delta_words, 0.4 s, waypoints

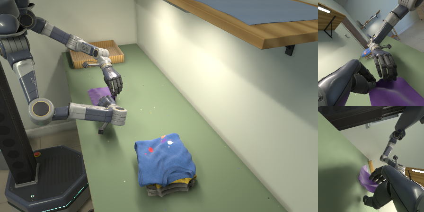R -246 749 1075, 7 68 73, -77 -43 48, 50, tips 15 14 124, 21 79 125, 4 79 125, -13 80 122, -27 82 109. L -228 688 1132, 20 92 -34, -46 39 80, 0, tips 14 -37 125, 20 -49 125, 5 -49 126, -12 -47 122, -28 -49 110. Base. Camera 1563, 1 56 83, 100 -1 0

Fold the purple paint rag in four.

R right 2 down 4 away 16 tipaway 2 ccw 9 tipright 4 open 1t500500500i500500500m500500500r500500500l500500500 L away 1 tipnear 2 cw 2 tipright 1t503478492i500510496m500506496r500500500l501498500 B500501500
